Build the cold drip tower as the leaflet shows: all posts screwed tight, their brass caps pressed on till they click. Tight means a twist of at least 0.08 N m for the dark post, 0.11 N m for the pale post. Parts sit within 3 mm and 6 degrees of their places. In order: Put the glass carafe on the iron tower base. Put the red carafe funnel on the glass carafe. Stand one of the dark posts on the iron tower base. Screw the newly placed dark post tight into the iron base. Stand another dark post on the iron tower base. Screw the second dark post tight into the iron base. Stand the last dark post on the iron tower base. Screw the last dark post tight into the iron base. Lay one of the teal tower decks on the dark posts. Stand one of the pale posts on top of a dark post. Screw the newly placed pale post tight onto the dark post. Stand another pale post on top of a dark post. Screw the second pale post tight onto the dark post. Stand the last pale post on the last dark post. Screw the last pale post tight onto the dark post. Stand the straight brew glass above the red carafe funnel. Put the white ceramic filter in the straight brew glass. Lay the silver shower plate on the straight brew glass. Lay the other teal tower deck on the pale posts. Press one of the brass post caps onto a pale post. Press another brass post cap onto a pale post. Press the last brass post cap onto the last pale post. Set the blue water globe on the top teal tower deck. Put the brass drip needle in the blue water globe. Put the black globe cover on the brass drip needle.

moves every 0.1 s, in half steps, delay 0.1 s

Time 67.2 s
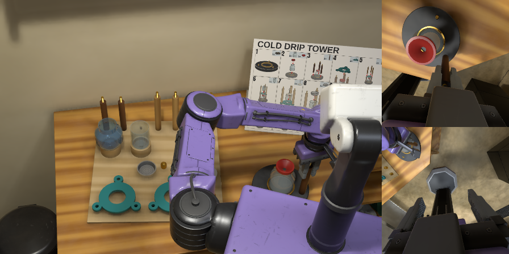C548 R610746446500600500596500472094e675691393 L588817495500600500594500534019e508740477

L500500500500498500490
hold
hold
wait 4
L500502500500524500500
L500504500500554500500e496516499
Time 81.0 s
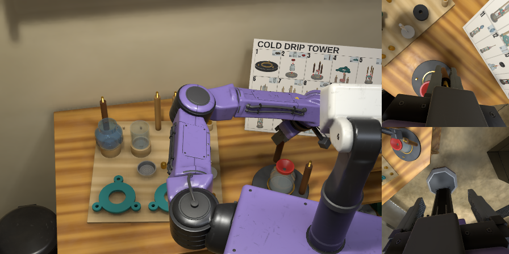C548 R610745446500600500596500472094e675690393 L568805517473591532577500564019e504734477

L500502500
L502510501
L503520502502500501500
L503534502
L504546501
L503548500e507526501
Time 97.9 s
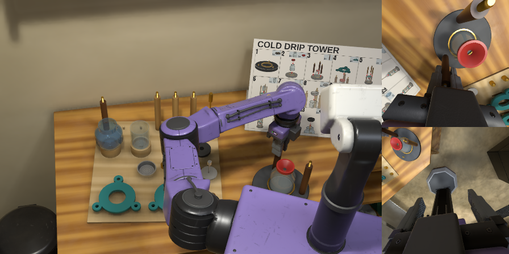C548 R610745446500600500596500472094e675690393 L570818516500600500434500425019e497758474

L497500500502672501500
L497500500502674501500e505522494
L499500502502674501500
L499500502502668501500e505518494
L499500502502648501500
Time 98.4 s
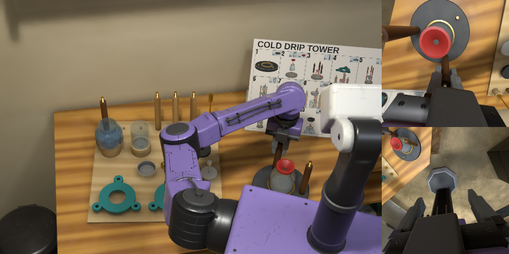C548 R610745446500600500596500472094e675690393 L570818516500600500407500538019e498762473

L500500500502614501510
L500498500502554501508e500508497
L500498500500490500500
L500498500500424500500e499496502
L500498500500376500500
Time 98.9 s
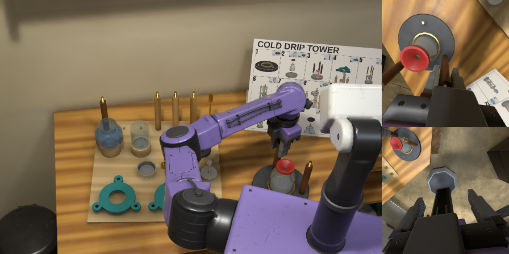C548 R610746446500600500596500472094e675690393 L570818516500600500449500586027e498763472

L500498500501346498500e496486505
L500500500501334498500
L501500498501330498500e496486505
L500500500500328500500
L500500500500328500500e499484504
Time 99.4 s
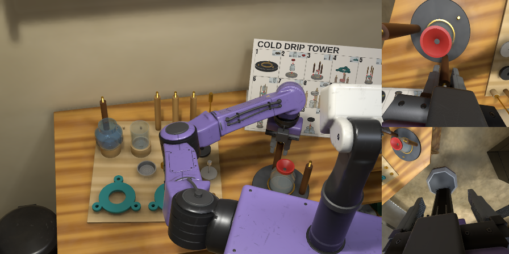C548 R610745446500600500596500472094e675690393 L570818516500600500401500513027e497760473

L498500499500328500500
L498500499500328500500e498486503
L500500500501328498500
L500500500500328500500e499482504
L500498500501328498500
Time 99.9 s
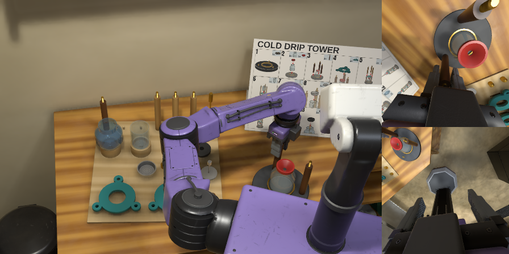C548 R610745446500600500596500472094e675690393 L570818516500600500445500416027e497757474

L500500500500328500500e499480504
L500498500500328500500
L500500500500328500500e500482503
L500498500501328498500
L500500500501328498500e502482504
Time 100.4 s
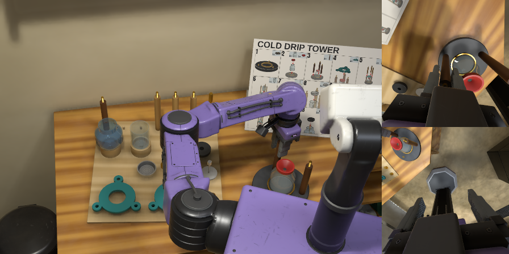C548 R610745446500600500596500472094e675690393 L570818516500600500541501409027e497753475

L500498500501328498500
L498500499500328497500e498480503
L500500500500332497500
L498500499500352500500e499480502
L500498500500380500486
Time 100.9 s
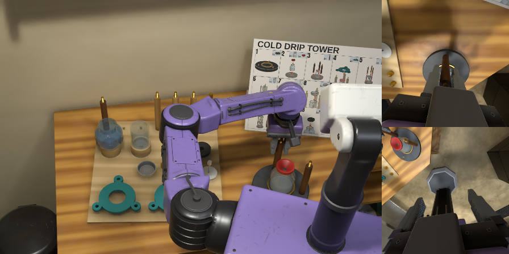C548 R610745446500600500596500472094e675690393 L570818516500600500600500508027e497748476

L501500498500422500500
hold
hold
L498500499500494500500
L500500500500498500490
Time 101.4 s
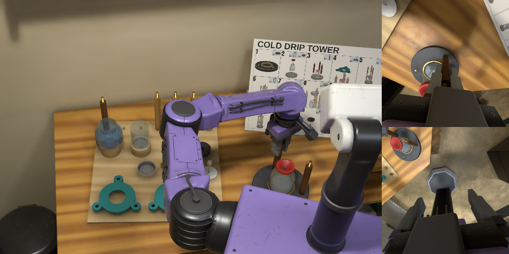C548 R610745446500600500596500472094e675690393 L570817516500600500581500558019e498746476

hold
hold
L498502499500524500500e498510499
L498504499500554500500
L498506499500596500500e497522498
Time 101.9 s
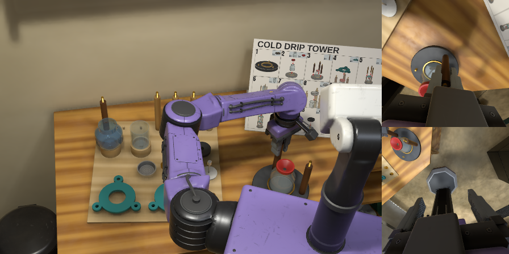C548 R610745446500600500596500472094e675690393 L570817516500600500583500555019e498746476

L500508500500630500500
L500508500499654502500e501528496
L498508499499668502500e499530494
L498508499499672502500e499530494
L498508499499674502500e499528494
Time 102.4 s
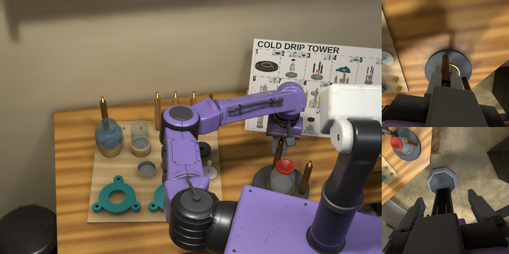C548 R610745446500600500596500472094e675690393 L570818516500600501599500484019e497750476

L498508499499674502500e501526496
L498508499499674502500e499524494
L498508499499674502500e502526494
L498508499500674503500e502524494
L498508499500674503500e502524494
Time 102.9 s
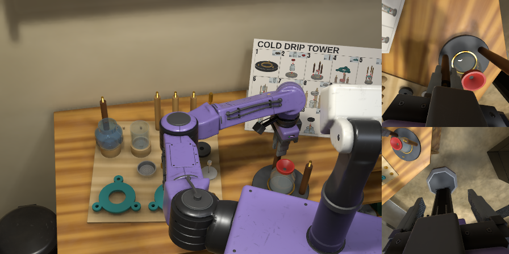C548 R610745446500600500596500472094e675690393 L570818516501600500517500401019e497754475

L498508499500672503500e502522494
L498508499500672503500e507524495
L498508499500672503500e505524494
L498508499500674503500e503524492
L497508500502674501500e502522494
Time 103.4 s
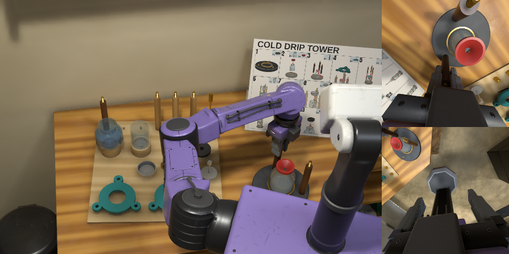C548 R610745446500600500596500472094e675690393 L570818516500600500426500432019e497758474

L498508499502674501500e502520494
L500508500502674501500e502520494
L500508500502674501500e503522492
L500508500499672502500e505518494
L500506500499652502500e505518494
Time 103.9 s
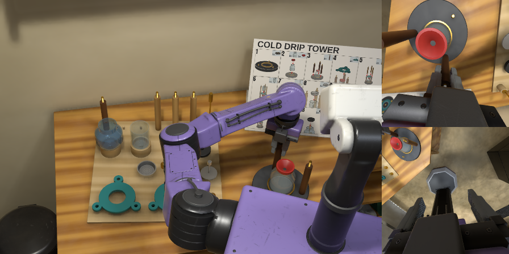C548 R610745446500600500596500472094e675690393 L570818516501600501411500546020e497762473

L498506499499624502500
L498504499499582502500
hold
L500504500
hold
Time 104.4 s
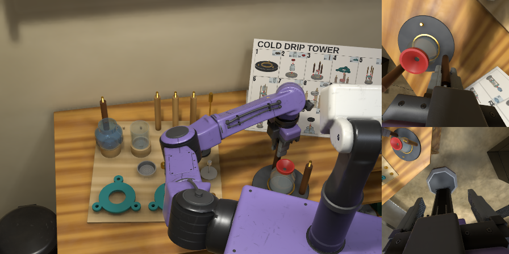C548 R610745446500600500596500472094e675690393 L570818516500600500457500590019e498764472

L500504500
hold
L500504500500502500513
hold
hold
hold
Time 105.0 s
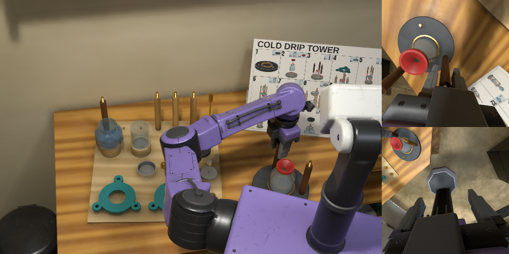C548 R610745446500600500596500472094e675690393 L570819516500600500459500591032e498764472

hold
hold
L500486500
L500470500
L500440500e497476508
L500414500500496500500e494464511
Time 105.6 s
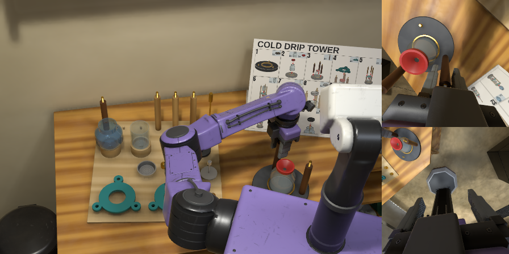C548 R610745446500600500596500472094e675690393 L570817516500600500459500591032e498763472

L494394501500474503500e498448516
L485386503499446504500e491430518
L460402509495412506500e480430515
L432424518492386507500e463434509
L401456526489370507500e440446499
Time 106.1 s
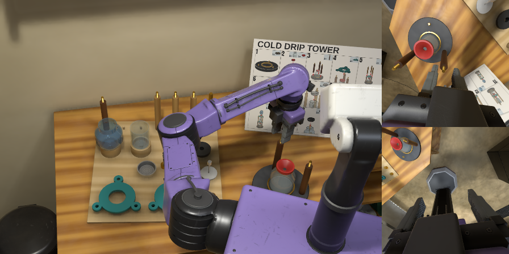C548 R610745446500600500596500472094e675690393 L568799516499600500441500581032e496753475

L377480534488362506503e426460491
L361498538486360505500e415470482
L355504539486360502500e411480474
L356508542486360499500
L357508540487360497500
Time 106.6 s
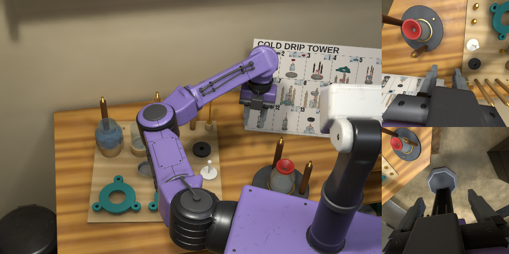C548 R610745446500600500596500472094e675690393 L547795522500600491400500507035e483746473

L357508543487360495500
L359506544488360493500e421488458
L359508547490360490500e425496457
L358508549493360489500e429500455
L357508550494360488500e429496447
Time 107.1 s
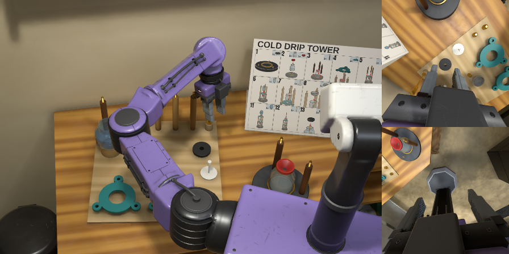C548 R610746446500600500596500472094e675690393 L520796531514598488434500425035e467743466

L357508550497360488503e435496450
L355508552500360487500e441496452
L354506554503360487500
L351506554504360488500
L350506555507362488500
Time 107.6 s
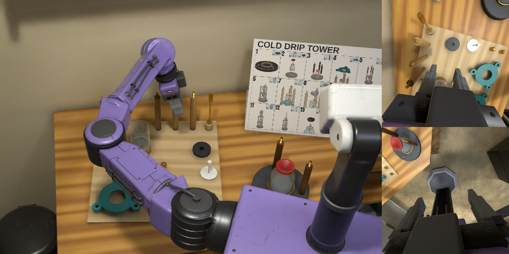C548 R610745446500600500596500472094e675690393 L493798540526596505519500402038e455742457

L347506556509362489500
L346508555512360491500
L344506553513360493500e483498479
L343506552514362495500e495502493
L348506549514368498500e508508509
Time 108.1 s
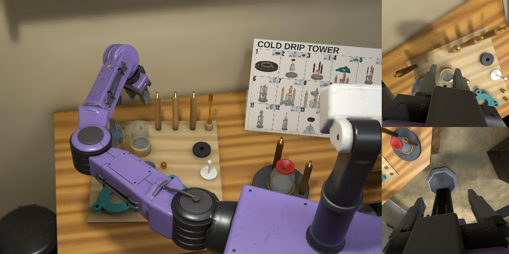C548 R610745446500600500596500472094e675690393 L464799551515594531589500455038e449741450

L358506542513378500503
L387504534510400503500
L419502523508428503500
L453500514505456504500
hold
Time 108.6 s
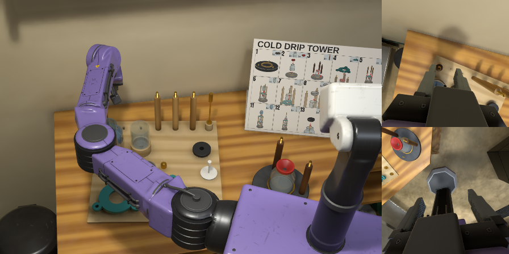C548 R610745446500600500596500472094e675690393 L439800558489591539596499528041e452742453

hold
L499500502502498501500
hold
L500500500
hold
hold
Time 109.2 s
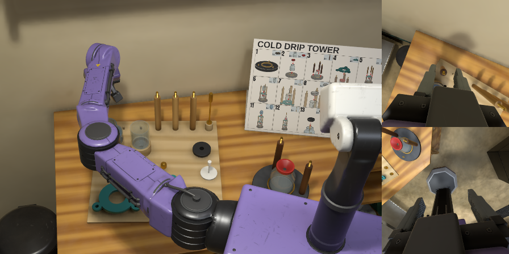C548 R610745446500600500596500472094e675690393 L436800559484590539593500538041e453742454

L500510500
L500522500
L500546500
L500566500498500499500
L500582500
L500588500
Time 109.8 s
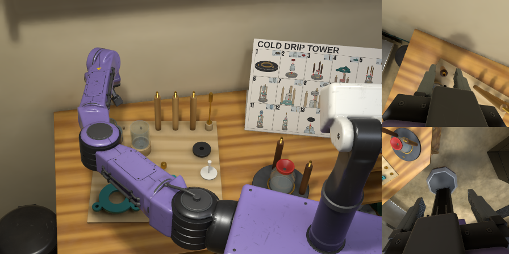C548 R610745446500600500596500472094e675690393 L436804559484590539593500537041e454743455

L500576500
L498558499
L500534500
hold
hold
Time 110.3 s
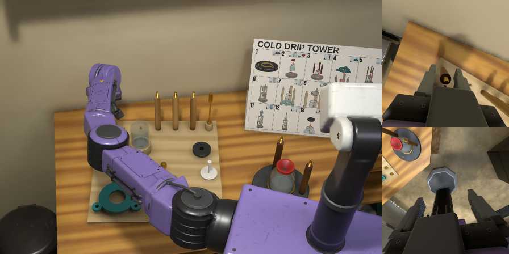C548 R610745446500600500596500472094e675690393 L436819559485591539593500537041e457748457

hold
hold
L501500498500500500472
hold
hold
hold
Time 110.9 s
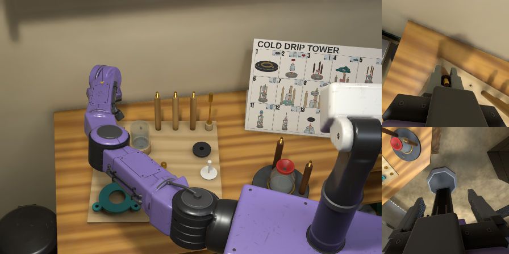C548 R610745446500600500596500472094e675690393 L436820559485591539593500537020e457748458

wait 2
L500486500500500500490
L500470500
L500436500
L500404500e480474484
L507376498
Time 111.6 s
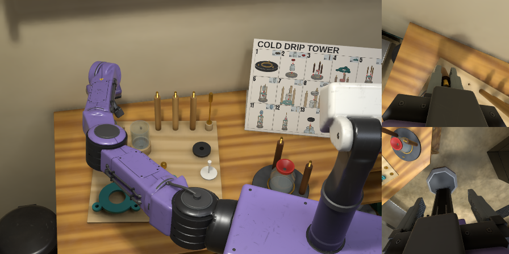C548 R610745446500600500596500472094e675690393 L436816559485591539593500537019e456746457

L516360495500502500500
L547368486
L577388476
L611430465499502502500
L633466459
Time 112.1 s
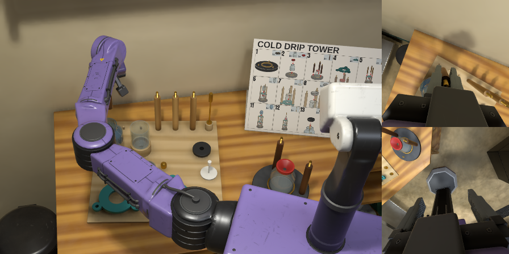C548 R610745446500600500596500472094e675690393 L443791557485591539593500537019e451739452

L647496455
L651512453500502500500
L652520451e501504498
L652522449e506508505
L653522444498502499500e510510513
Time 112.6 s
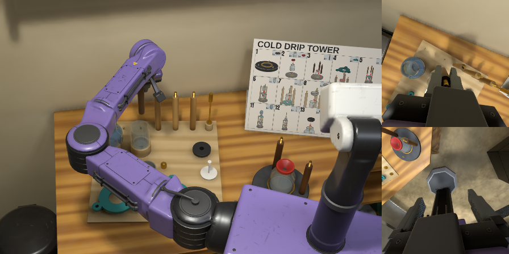C548 R610745446500600500596500472094e675690393 L470790549484590540593500536019e448737449

L652522441498502499500
L650522437
L647524432498502499500
L642524426
L637522422e531504532
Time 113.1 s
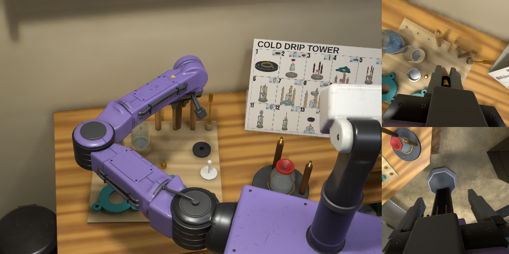C548 R610745446500600500596500472094e675690393 L495794539485591540594500535019e451739452

L636522416e536508536
L633522414500502500500
L630520409
L626522403
L623520401498502499500e557504544
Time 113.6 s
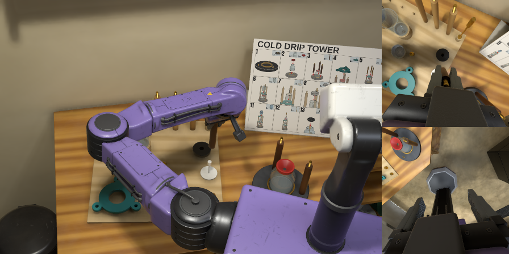C548 R610745446500600500596500472094e675690393 L523798522485590540594500534019e457739459

L620520398e567508547
L618520397498502499500
L618520397500502500500
L613520401
L604518409500502500500e594502543
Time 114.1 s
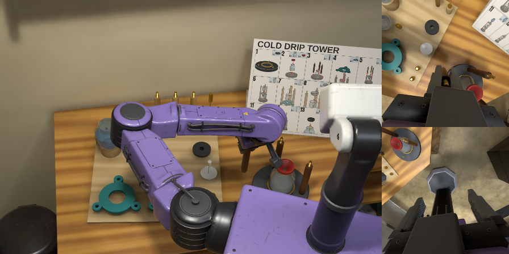C548 R610745446500600500596500472094e675690393 L546802503486591540594500533019e470740468

L582514427
L560510446
L535506469
hold
hold
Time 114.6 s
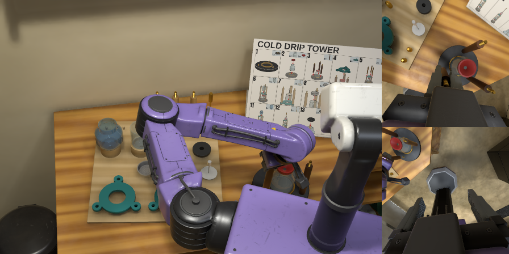C548 R610745446500600500596500472094e675690393 L559805491486591540595500533019e484740474

L501500498
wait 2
L502508501
L502518501
L503536502
L502546501
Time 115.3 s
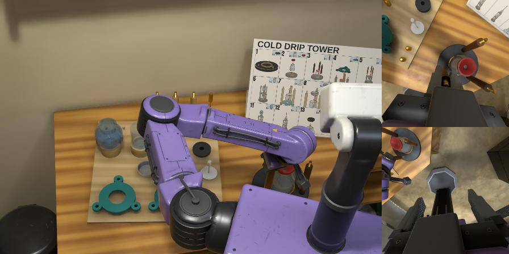C548 R610745446500600500596500472094e675690393 L560806491486591540595500533019e485740474

L502548501e503528500
L500542500e501528498
L500534500
L500526500
hold
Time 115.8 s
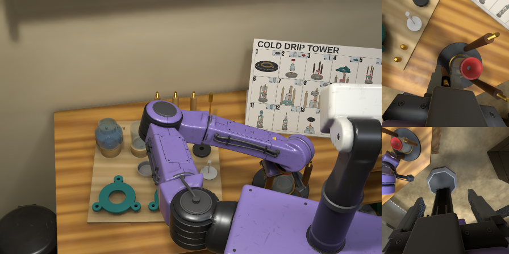C548 R610745446500600500596500472094e675690393 L560814492486591540595500533019e486744474

L501510498501500498500
hold
hold
hold
hold
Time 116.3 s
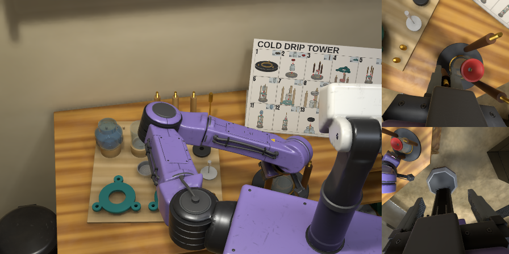C548 R610745446500600500596500473094e675690393 L560815492486591540594500533019e486745474

L504504495500500500510
hold
hold
hold
L500498500498500499500
L500500500487500495500
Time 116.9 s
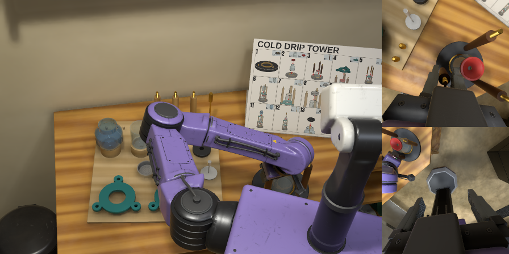C548 R610745446500600500596500472094e675690393 L560816491486591540594500533029e486746474

L500502497470500489500
L501504496458500485500
L501504493451500482500e467512487
L503502492448500482500
L503502492449496481500
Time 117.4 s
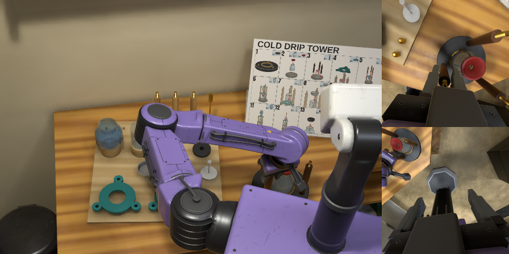C548 R610745446500600500596500472094e675690393 L560816491491596527594500533029e482746473

L502500494462476483500
L501500496479452488500e492504497
L501500498491432495500
L501500498497424498500
L500500500498440499500
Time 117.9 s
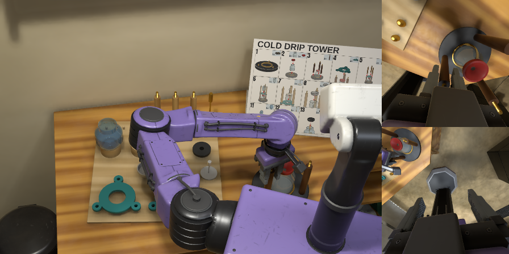C548 R610746446500600500596500472094e675690393 L561817490500600501587500549029e480747472

hold
hold
L500500500500494500484
hold
hold
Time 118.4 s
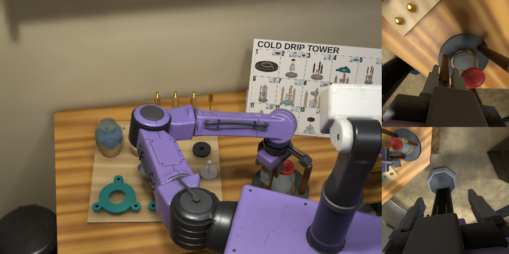C548 R610745446500600500596500472094e675690393 L561817490500600500571500570029e480746472

hold
hold
hold
L502500501502526501490e498508499
L502500501502554501500
L502500501502598501500e500518497
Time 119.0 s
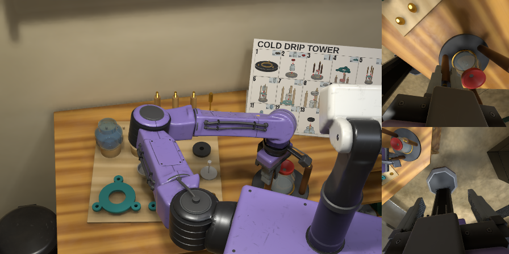C548 R610745446500600500596500473094e675690393 L560817490500600500572500569019e480746472

L502500501500632500500
L502500501502656501500e497524495
L502500501502668501500
L502500501502672501500e499528494
L502500501500672500500
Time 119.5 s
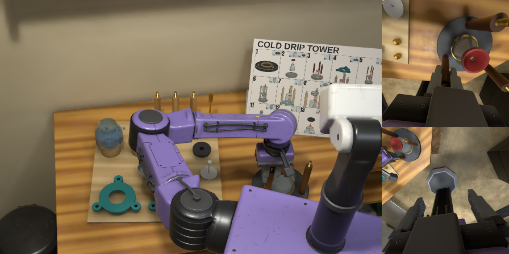C548 R610745446500600500596500472094e675690393 L560817490500600500600500509019e479749471

L500500500500672500500e498528493
L500500500500672500500
L500500500502672501500e498524493
L499500502502672501500
L499500502500672500500e498524493
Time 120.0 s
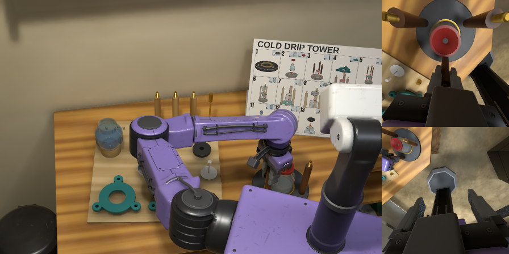C548 R610745446500600500596500472094e675690393 L561817489500600500542500409019e479754470

L499500502500672500500
L499500502500672500500e501526493
L500500503500674500500
L499500504500674500500e499526492
L499500504500674500500
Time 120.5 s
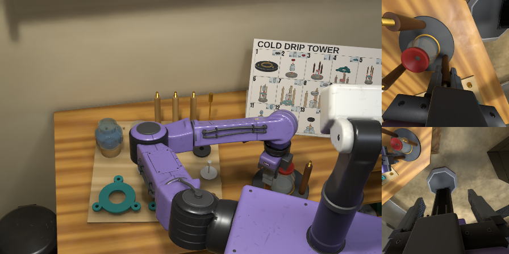C548 R610745446500600500596500472094e675690393 L561817489500600500436500423019e479758469

L499500504500672500500e502526491
L499500504500672500500
L499500504500672500500e502526491
L501500506500672500500
L502500504500672500500e505526491
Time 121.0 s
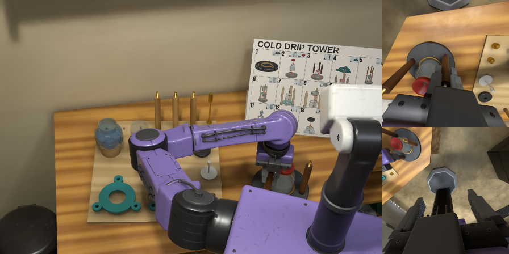C548 R610745446500600500596500473094e675690393 L560817489500600500403500524019e479762468

L502500504500668500500
L502500504502648501500e505524491
L502500504500616500510
L502500504502554501508
L502500501500490500500
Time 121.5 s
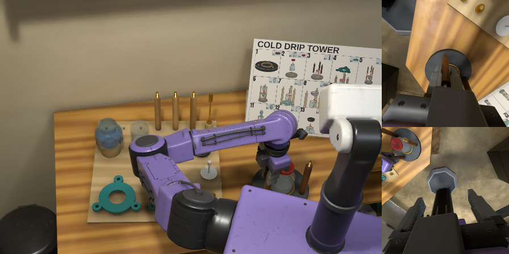C548 R610745446500600500596500473094e675690393 L560817489500600500470500595027e480766466

L500500500500424500500e498490503
L498498499501376498500
L498500499500346500500e498484506
L500500500500334500500
L501500498500330500500e499482507
